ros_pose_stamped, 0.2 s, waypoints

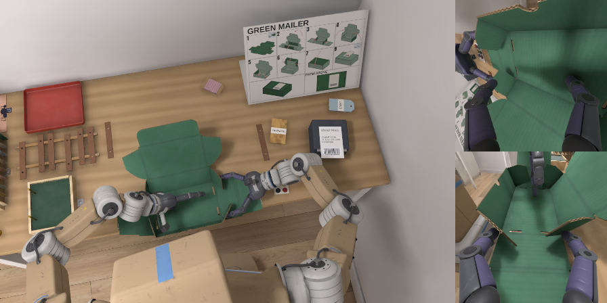R 362 -136 38, -4 88 -47, 100 5 0, 109, tips 0 -64 145, 0 62 147. L 365 -6 60, 15 -59 -79, -3 80 -60, 119, tips 0 68 147, 0 -68 147. Base. Camera 9 -77 1438, 34 -7 -94, -18 -98 0
right_pose: {position: {x: 0.3619, y: -0.1362, z: 0.0382}, orientation: {x: -0.591, y: -0.620, z: -0.355, w: 0.373}}
right_gripper: {position: 0.1087}
right_thumb: {thumb_x: 0.0000, thumb_y: -0.0637, thumb_z: 0.1455}
right_index: {index_x: 0.0000, index_y: 0.0616, index_z: 0.1472}
left_pose: {position: {x: 0.3653, y: -0.0060, z: 0.0596}, orientation: {x: -0.039, y: 0.946, z: -0.315, w: 0.069}}
left_gripper: {position: 0.1195}
left_thumb: {thumb_x: 0.0000, thumb_y: 0.0682, thumb_z: 0.1468}
left_index: {index_x: 0.0000, index_y: -0.0679, index_z: 0.1466}
base: {forward: 0.0000, left: 0.0000, turn_left: 0.000}

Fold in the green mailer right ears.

right_pose: {position: {x: 0.3642, y: -0.1330, z: 0.0383}, orientation: {x: -0.592, y: -0.620, z: -0.356, w: 0.372}}
right_gripper: {position: 0.1062}
right_thumb: {thumb_x: 0.0000, thumb_y: -0.0625, thumb_z: 0.1461}
right_index: {index_x: 0.0000, index_y: 0.0618, index_z: 0.1461}
left_pose: {position: {x: 0.3641, y: -0.0047, z: 0.0537}, orientation: {x: -0.039, y: 0.943, z: -0.322, w: 0.068}}
left_gripper: {position: 0.1256}
left_thumb: {thumb_x: 0.0000, thumb_y: 0.0780, thumb_z: 0.1438}
left_index: {index_x: 0.0000, index_y: -0.0676, index_z: 0.1470}
base: {forward: 0.0008, left: 0.0007, turn_left: 0.001}
